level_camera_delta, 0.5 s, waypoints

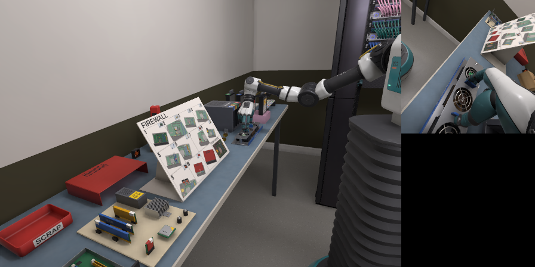R 240 428 1245, 0 100 1, -46 1 -89, 78, tips 15 2 125, 23 96 127, 6 95 125, -10 40 61, -21 40 55. Base. Camera 479, -2 34 94, 100 6 0

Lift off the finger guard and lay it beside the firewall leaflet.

R483456454500500500485t502535498i499487502m500481498r500501497l500501497 B500500500
